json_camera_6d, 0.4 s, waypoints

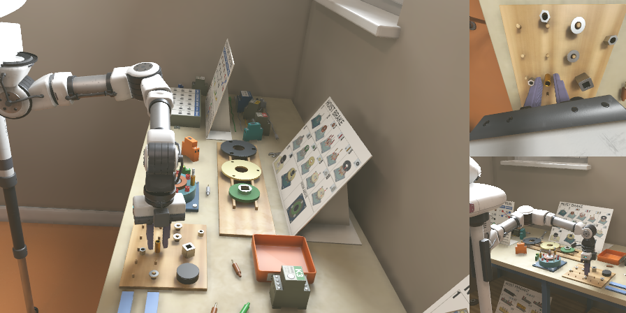R -180 201 998, -11 88 45, 95 -4 31, 23. Base. Camera 684, 11 -89 -45
{"arm": {"position": [-0.180, 0.201, 0.998], "rotation": [-0.288, -0.466, 0.837, 0.951, -0.038, 0.307], "gripper": 0.023}, "base": [0.000, 0.000, 0.000]}

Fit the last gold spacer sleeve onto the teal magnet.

{"arm": {"position": [-0.180, 0.201, 0.998], "rotation": [-0.280, -0.465, 0.840, 0.954, -0.034, 0.299], "gripper": 0.010}, "base": [0.000, 0.000, 0.000]}
